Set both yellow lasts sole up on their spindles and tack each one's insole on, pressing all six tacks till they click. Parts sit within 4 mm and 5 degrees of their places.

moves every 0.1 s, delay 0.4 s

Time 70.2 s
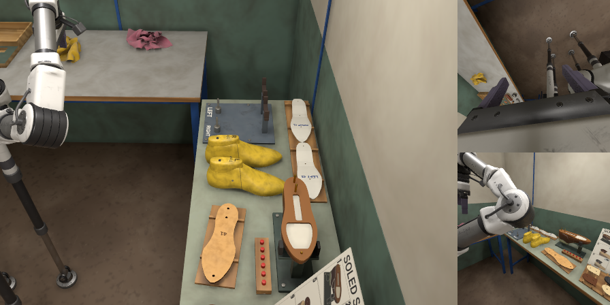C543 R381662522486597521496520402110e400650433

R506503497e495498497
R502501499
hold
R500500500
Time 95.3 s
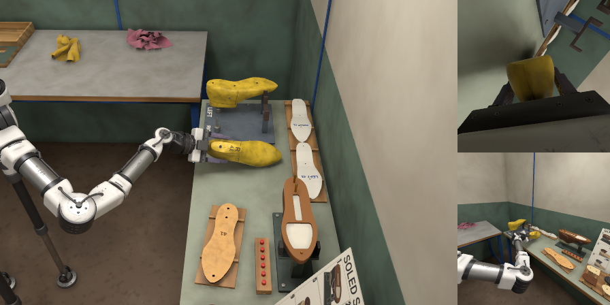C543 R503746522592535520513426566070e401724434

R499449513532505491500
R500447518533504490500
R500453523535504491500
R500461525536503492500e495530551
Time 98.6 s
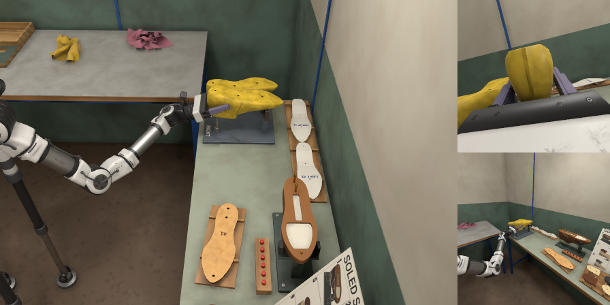C543 R504726566594467497497500400069e391760500

R496504502500498501500
R494502502500498501500
R493501502
R492500502499498501500
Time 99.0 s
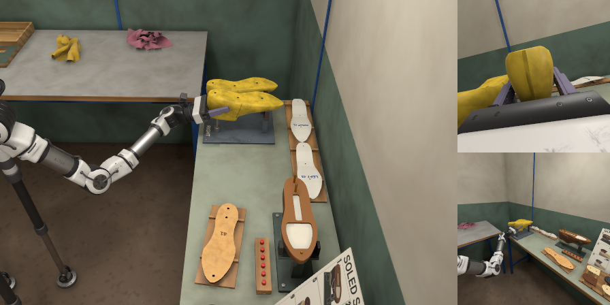C543 R504728566595468496496500400069e390760501

R493501501500499502500
R495503501500500503500
R496505501500500503500
R496506501500500503500
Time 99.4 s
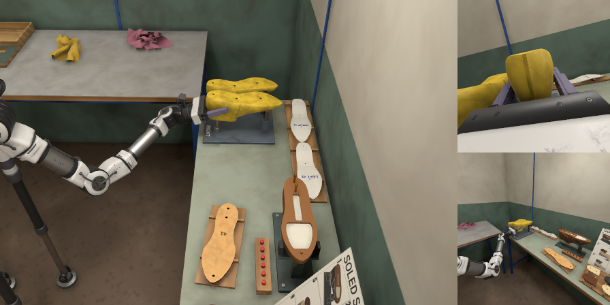C543 R503729566595469497497500400069e389761500

R497506500500500503500
R498505500500500503500
R499506500500500503500
R499506501
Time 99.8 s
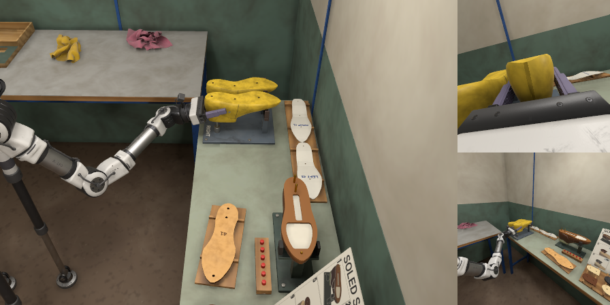C543 R501731567596474498498500400069e387762500

R500505501500499502500
R500503501500499502500
hold
hold
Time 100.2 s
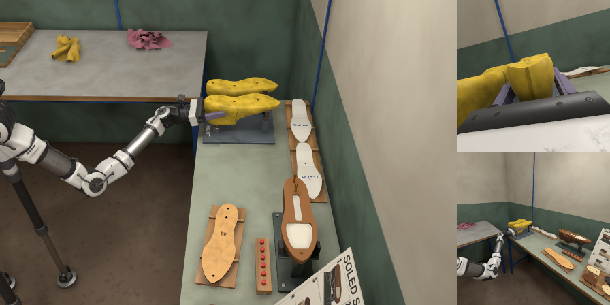C543 R501734567598478497497500400069e386763500

hold
R500499500500500499500
hold
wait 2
R500500500500500500524
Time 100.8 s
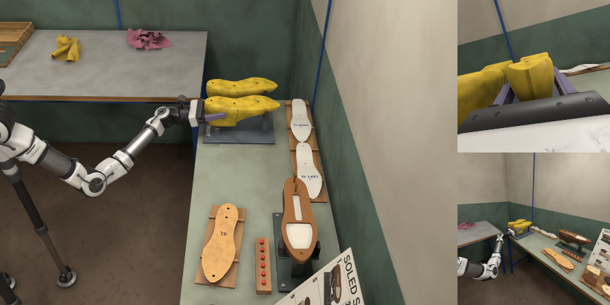C543 R501736567598480497497500400069e386763500

hold
hold
hold
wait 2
R498501500500500501500
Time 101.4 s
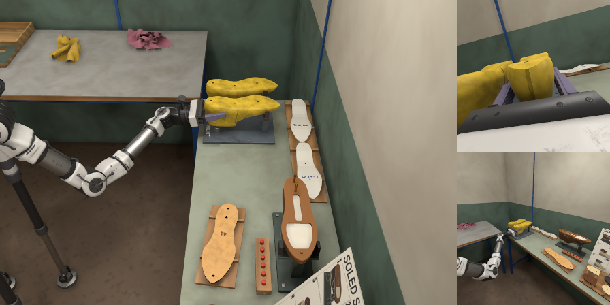C543 R501736567598480497497500400075e386763501

R493501500
R485500501501499501500
R473501501
R463499501
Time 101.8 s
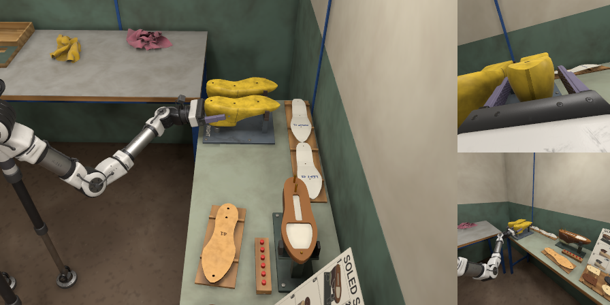C543 R501736567598480497497500400093e386763501

R457498501
R456493500
R458485501
R461475501
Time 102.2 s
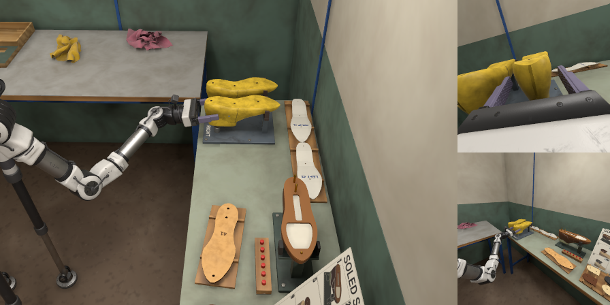C543 R493736567598481498498500400093e382766500

R465467501
R471466500
R479473500
R487483501
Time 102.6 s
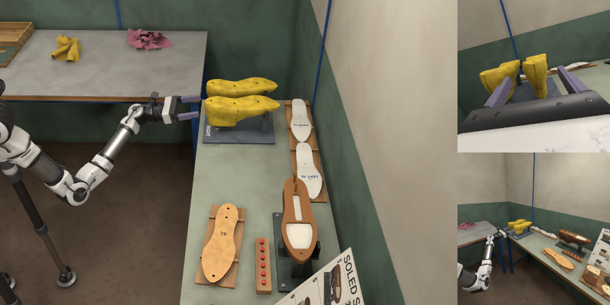C543 R475731567598481498498500400093e370772498

hold
hold
R500500499
hold
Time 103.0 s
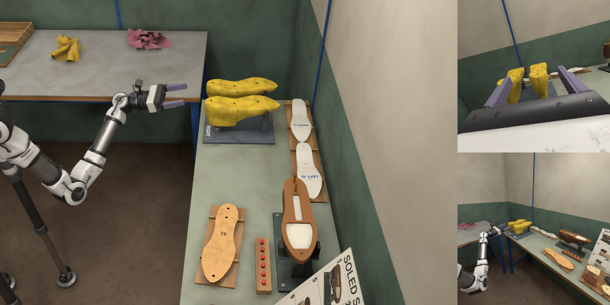C543 R464719568598481498498500400093e368773499

R500500500
R501500500
R502498499
R504495497499502499500
R508492494499504498500
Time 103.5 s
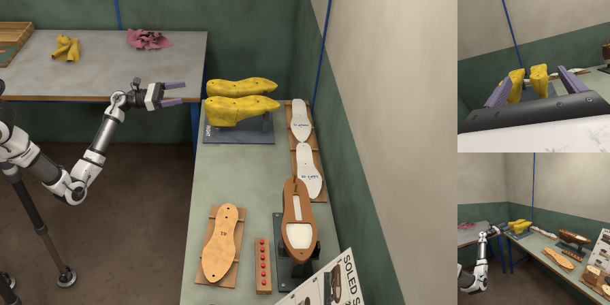C543 R463718568598481498498500400093e368772500

R511488491499505497500
R514484489499506497500e510495507
R517479486498508497500e511493510
R519475484498510496500e514491513
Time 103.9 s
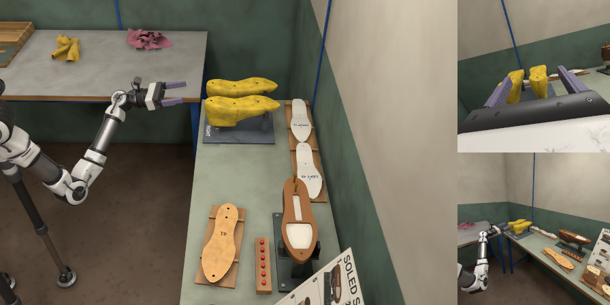C543 R465717567598480496496500400093e368772500

R520472480499511496500e516489514
R521469478500512496500e517488516
R521464475501514496500e519485519
R521461471502515496500e520483522
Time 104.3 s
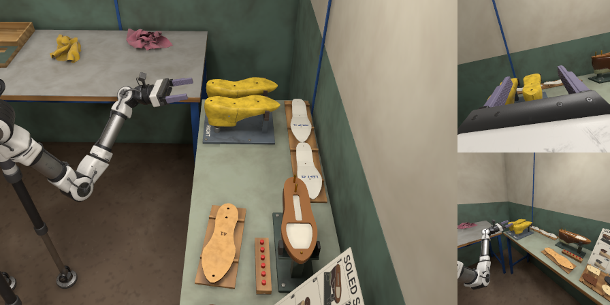C543 R471710562596476487486498401093e373770502

R521459466505516496500e520480524
R521457460508516497500e520476526
R519456455511516497500e520472528
R517459451514517498500e519470530
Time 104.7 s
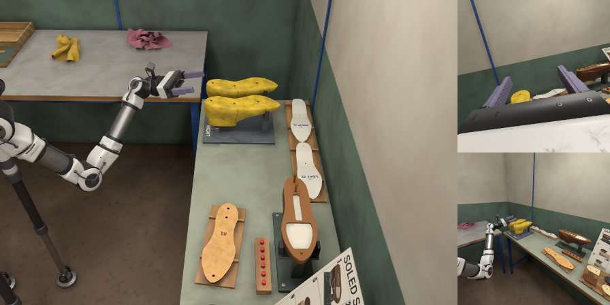C543 R479696552590470469468499405093e380765509

R515465450516517500500e518467532
R512473451517516502500e515464533
R509482453518515504500e510462534
R508493458520513506500e507460535
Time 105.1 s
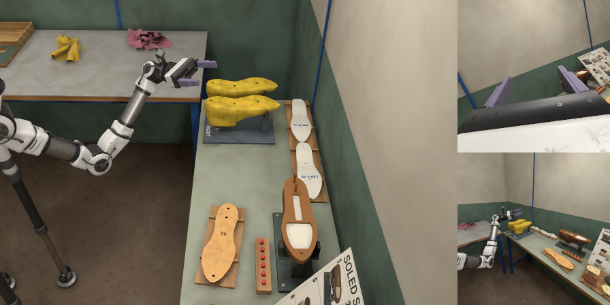C543 R488679535579472446447512416093e389755519

R507504465521512508500e503459535
R506515473521510511500e500457534
R504524482521509513500e496455533
R502531489523507513500e494454531
